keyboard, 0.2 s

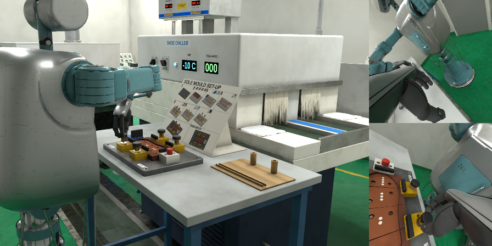R -238 352 1331, 0 100 0, -28 0 -96, 24, tips 15 28 124, 24 67 125, 7 67 125. L -498 289 1590, 0 100 0, -40 0 92, 64, tips 15 -7 124, 21 -87 126, 4 -86 125. Base. Camera 442, 0 23 97, 100 -1 0

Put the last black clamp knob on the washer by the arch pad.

R> f3 x15 thumb 2 0 0
